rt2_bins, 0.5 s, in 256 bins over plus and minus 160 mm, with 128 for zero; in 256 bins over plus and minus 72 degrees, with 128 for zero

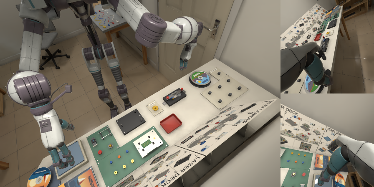R 798 -92 292, 0 0 -100, 100 0 0, 119, tips 21 -14 152, 30 130 154, 6 130 155. L 327 599 83, 1 4 -100, -81 59 1, 27, tips 24 -25 133, 25 -91 135, 8 -54 93. Base. Camera 1064 196 849, -61 5 -79, 21 97 -11

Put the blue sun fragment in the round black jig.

0 128 128 128 128 128 128 0 128 128 128 128 128 128 128 128 128 86 104 140 128 128 128 196 128 128 128 128 128 128 128 128 128 128 128 128
